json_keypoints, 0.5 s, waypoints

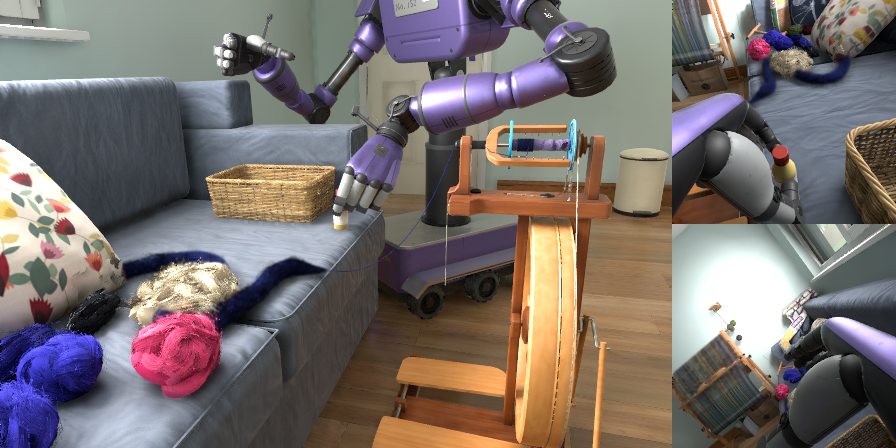R 767 33 959, -17 97 -19, 97 20 13, 168, tips 26 -18 216, 37 182 218, 7 183 219, -22 184 213, -49 181 180. L 699 403 517, 36 -30 -88, -64 -77 0, 18, tips 29 -48 195, 30 -108 198, 11 -75 118, -17 -71 106, -37 -71 96. Camera 1267 1570 885, -41 -86 -29, -90 44 -4
{"right": {"points": [787.7, -83.2, 982.0, 675.6, 14.1, 947.4, 858.3, 51.5, 971.1], "thumb": [26.2, -18.5, 216.2], "index": [36.9, 182.3, 218.3], "middle": [7.0, 183.1, 219.3], "ring": [-21.9, 183.8, 212.8], "little": [-49.1, 180.7, 180.0]}, "left": {"points": [655.4, 439.0, 622.7, 686.6, 388.5, 516.8, 710.8, 417.2, 516.8], "thumb": [28.8, -47.7, 195.2], "index": [30.2, -107.6, 197.6], "middle": [11.4, -75.3, 118.2], "ring": [-16.9, -70.7, 105.9], "little": [-36.7, -70.5, 95.6]}}

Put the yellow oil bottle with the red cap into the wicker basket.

{"right": {"points": [788.0, -83.8, 981.7, 675.9, 13.5, 947.1, 858.6, 50.9, 970.8]}, "left": {"points": [657.2, 440.0, 636.2, 691.4, 394.9, 529.8, 706.4, 412.5, 529.6], "thumb": [29.6, -53.3, 193.6], "index": [31.2, -101.4, 195.3], "middle": [11.4, -77.7, 110.2], "ring": [-17.3, -73.2, 98.1], "little": [-37.7, -72.8, 88.6]}}
